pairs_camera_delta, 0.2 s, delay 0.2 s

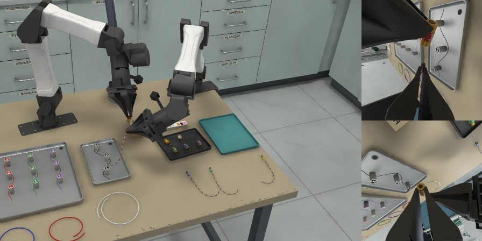R -168 -22 1471, 9 100 2, 98 -9 -20, 10. L -161 29 1423, -87 48 10, 46 73 51, 5. Camera 991, 7 -80 -59

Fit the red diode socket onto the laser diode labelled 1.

R: rotation rx=+0.0 ry=-0.1 rz=-0.1 grip=-5 | L: position x=+0 y=-7 z=+4 rotation rx=-0.7 ry=-0.3 rz=+0.8 grip=-5
